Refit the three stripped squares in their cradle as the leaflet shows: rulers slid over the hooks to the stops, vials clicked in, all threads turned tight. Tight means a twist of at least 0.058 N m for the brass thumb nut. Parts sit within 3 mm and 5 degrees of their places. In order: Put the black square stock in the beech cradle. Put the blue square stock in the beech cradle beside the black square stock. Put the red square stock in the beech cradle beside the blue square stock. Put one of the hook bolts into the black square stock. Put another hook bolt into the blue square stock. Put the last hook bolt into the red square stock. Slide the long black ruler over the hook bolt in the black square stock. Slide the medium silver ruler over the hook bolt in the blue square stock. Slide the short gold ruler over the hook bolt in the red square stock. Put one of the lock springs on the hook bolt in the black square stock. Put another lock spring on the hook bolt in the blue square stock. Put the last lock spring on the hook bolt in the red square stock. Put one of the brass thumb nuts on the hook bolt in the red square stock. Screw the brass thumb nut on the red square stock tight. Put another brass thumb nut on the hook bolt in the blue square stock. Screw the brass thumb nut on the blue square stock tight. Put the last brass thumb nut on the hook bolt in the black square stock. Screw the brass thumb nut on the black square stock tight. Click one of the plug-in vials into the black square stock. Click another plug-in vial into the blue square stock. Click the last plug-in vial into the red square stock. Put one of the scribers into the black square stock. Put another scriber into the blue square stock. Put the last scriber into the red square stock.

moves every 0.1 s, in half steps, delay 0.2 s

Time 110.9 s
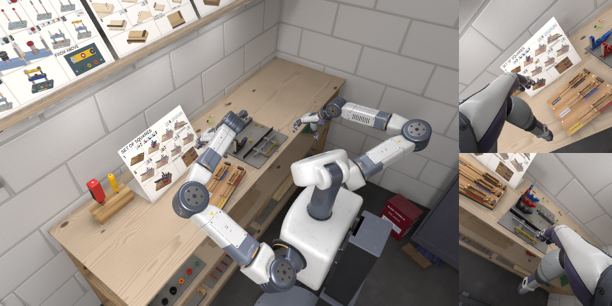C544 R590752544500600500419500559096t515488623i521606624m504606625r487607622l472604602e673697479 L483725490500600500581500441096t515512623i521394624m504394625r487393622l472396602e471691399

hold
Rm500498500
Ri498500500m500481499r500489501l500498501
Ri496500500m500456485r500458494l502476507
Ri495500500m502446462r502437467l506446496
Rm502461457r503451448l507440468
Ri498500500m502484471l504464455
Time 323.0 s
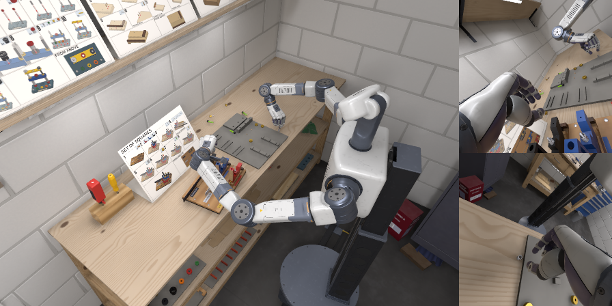C544 R568797616500600500563500423008t515530624i515564626m507543574r490540566l479539559e621729604 L480769541510582557485558420018t515469624i521436625m504437625r488436622l473434610e516750429

R514532511e500504500
R509526508
R504520503
R500518500
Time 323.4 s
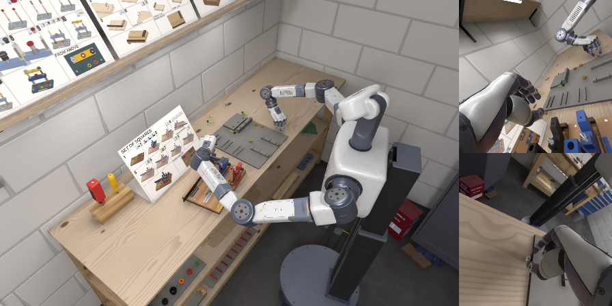C544 R571803618500600500563500422008t515530624i515564626m507543574r490540566l479539559e621730604 L480769541510582557485558420018t515469624i521436625m504437625r488436622l473434610e516750429

R500516500
R500510500
R500504500
hold
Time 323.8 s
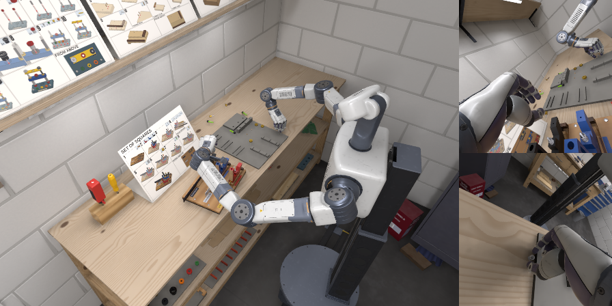C544 R571806618500600500563500423008t515530624i515564626m507543574r490540566l479539559e620731604 L480769541510582557485558420018t515469624i521436625m504437625r488436622l473434610e516750429

Rt500504500i501494500
hold
Rt500504500i501493499
Rt500504500i501493500
Rt500504500
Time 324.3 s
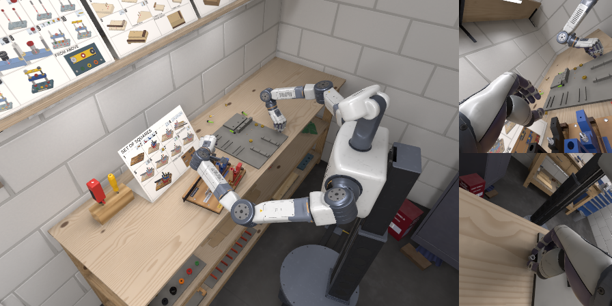C544 R571806618500600500563500423003t515533624i516559626m507543574r490540566l479539559e620731603 L480769541510582557485558420018t515469624i521436625m504437625r488436622l473434610e516750429

Rt500502499i500497498
Rt501507497i501494496m500500497r500500498l500500498
R500502500r500500497l501500497
Rt501509498i501493498m500500497r500500497
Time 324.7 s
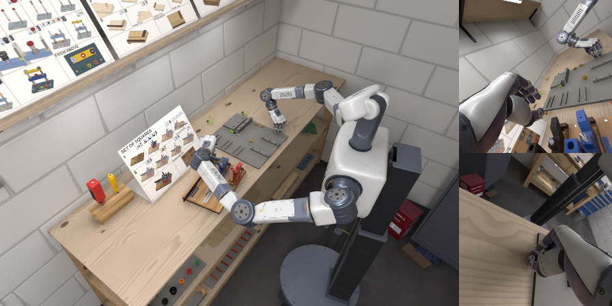C544 R571806618500600500563500423001t515534624i516556626m507543574r490540566l479539559e620731604 L480769541510582557485558420018t515469624i521436625m504437625r488436622l473434610e516750429

Rt501507499m500500497r500500497l501501498
R500496500m500500497r500500497l500500498
R500490500m500500497r500500497l500500498
R500478500
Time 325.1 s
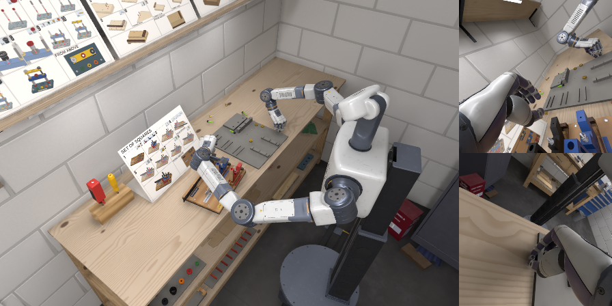C544 R571806618500600500563500423000t515535624i516556625m507543570r490540562l479540556e620731604 L480769541510582557485558420018t515469624i521436625m504437625r488436622l473434610e516750429

R500466500m500500497r500501498l500501498
R500468500
R500482500
Rt500508498m500501498r500501499l500501499
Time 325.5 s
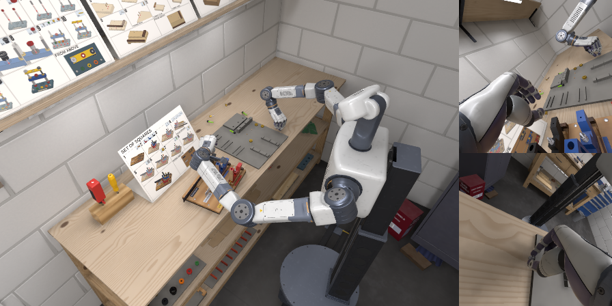C544 R571801618500600500563500423000t515535625i516556625m507543566r490540559l479540553e622729604 L480769541510582557485558420018t515469624i521436625m504437625r488436622l473434610e516750429

R500500500
hold
R498498498500502500500
R489486484500512500500
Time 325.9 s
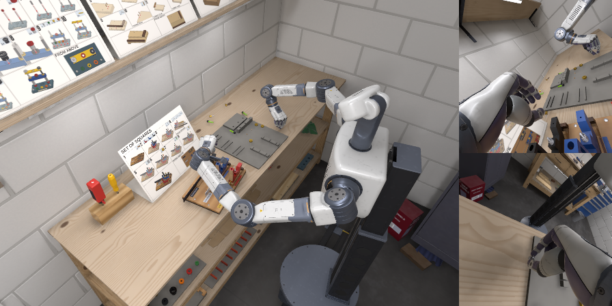C544 R571800618500600500563500423000t514535625i516556625m507545564r490541558l478541552e622729604 L480769541510582557485558420018t515469624i521436625m504437625r488436622l473434610e516750429

R476476465500526500500
R460470443500542500500
R451470427500552500500e512490502
R445472416498560500500t502507498r499501499e514488503
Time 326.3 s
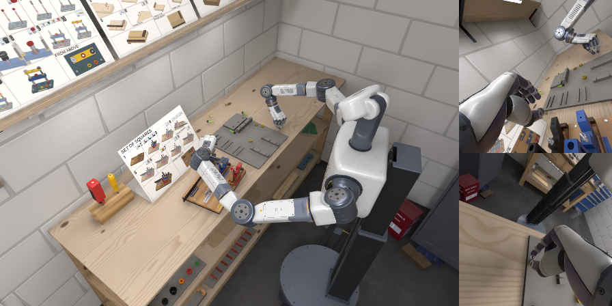C544 R568797614500600500554500416000t514535625i516556625m507545564r490541558l478541552e623729604 L480769541510582557485558420018t515469624i521436625m504437625r488436622l473434610e516750429

R443474414498562500500
R441476413498564502500
R443478416500562502500
R443480416500562502500
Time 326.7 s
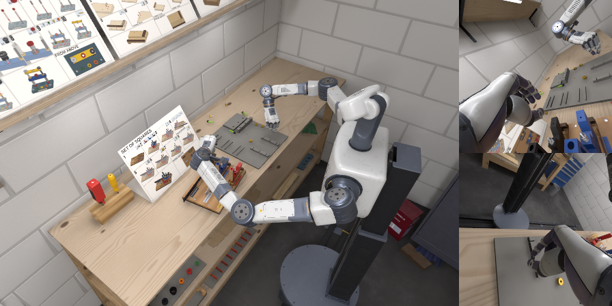C544 R557792598501600500518500402000t515535625i516556625m507545564r490542557l478541552e626727605 L480769541510582557485558420018t515469624i521436625m504437625r488436622l473434610e516750429

R443480414500562502500
R441482413500564502500
R443482414500562502500e502492500
R441482413500562502500e492488500
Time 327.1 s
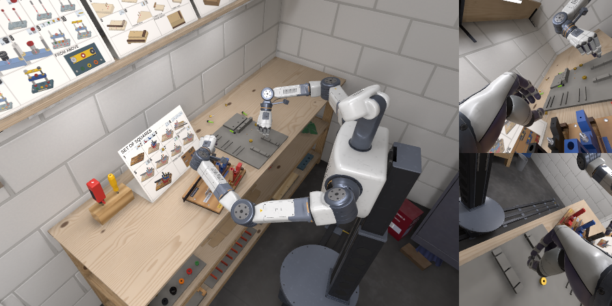C544 R546788581501600500476501403000t515535625i516556625m507545564r490542557l478542552e628727605 L480769541510582557485558420018t515469624i521436625m504437625r488436622l473434610e516750429

R441484413500562502500e484486501
R441486413500564502500
R441486413500562502500
R441486413500562502500
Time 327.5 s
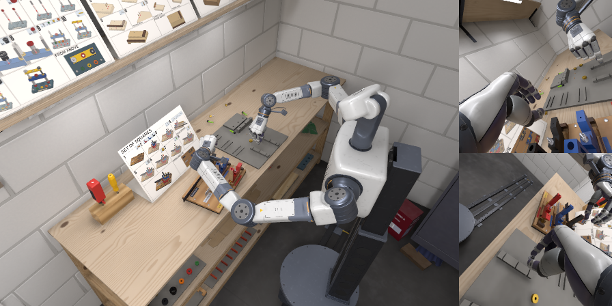C544 R535785565501600500439501421000t515535625i516556625m507545564r490542557l478542552e624725605 L480769541510582557485558420018t515469624i521436625m504437625r488436622l473434610e515751429

R441488413500562502500
R441488413500564502500
R441488413500564502500
R441492413500564502500
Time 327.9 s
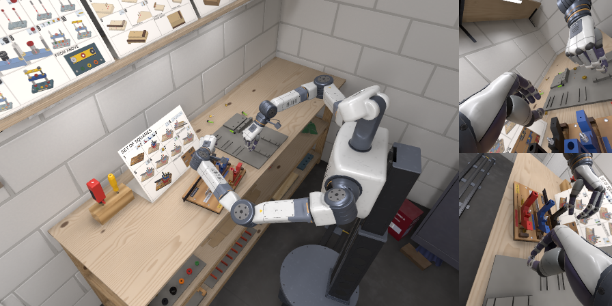C544 R524782548501600500412501452000t515535625i516556625m507545564r490542557l478542552e612723603 L480769541510582557485558420018t515469624i521436625m504437625r488436622l473434610e515751429

R441494413500562502500
R443496416500560502500
R449500423502556500500
R462506442502544500500
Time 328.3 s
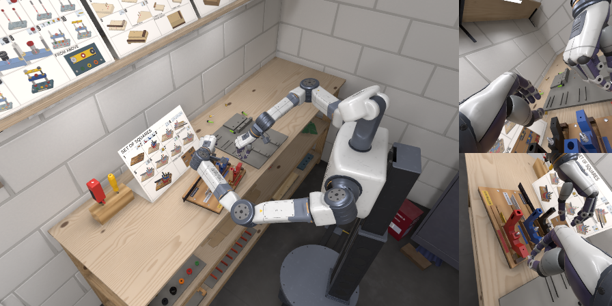C544 R513780532500600500400500492000t515535625i516556625m507545564r490542557l478542552e591726594 L480769541510582557485558420018t515469624i521436625m504437625r488436622l473434610e515751429

R475510461500530500500
R487510483
hold
hold
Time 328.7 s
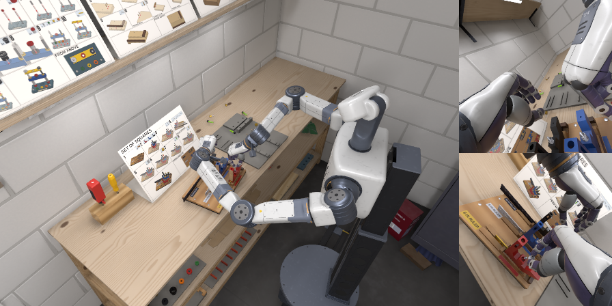C544 R506782521500600500402500519000t515535625i516556625m507545564r490542557l478542552e578729585 L480769540510582557485558420018t515469624i521436625m504437625r488436622l473434610e515751429

hold
hold
R500506502
R501510504500500498500
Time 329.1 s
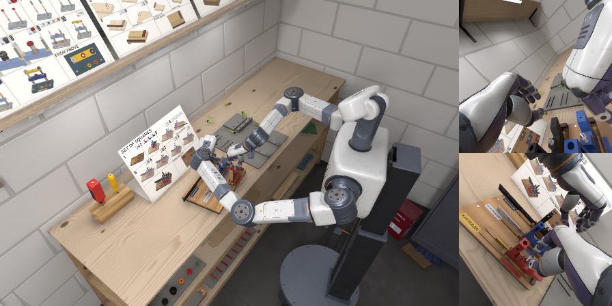C544 R505782521500600500402500519000t515535625i516556625m507545564r490542557l478542552e578729585 L480769541510582557485558420018t515469624i521436625m504437625r488436622l473434610e515751429

R501514504
R502512500e498498498
R500510498
hold
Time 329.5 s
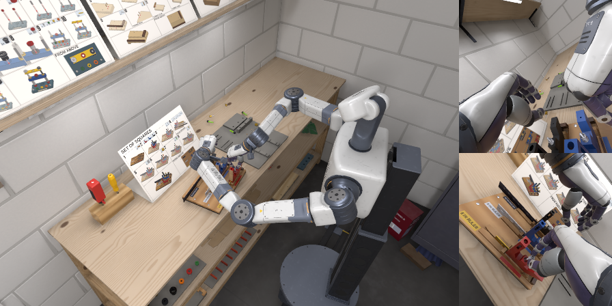C544 R506784522501600500402501519000t515535625i516556625m507545564r490542557l478542552e579730585 L480769541510582557485558420018t515469624i521436625m504437625r488436622l473434610e515751429

R500502500
hold
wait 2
R500510500
R500520500
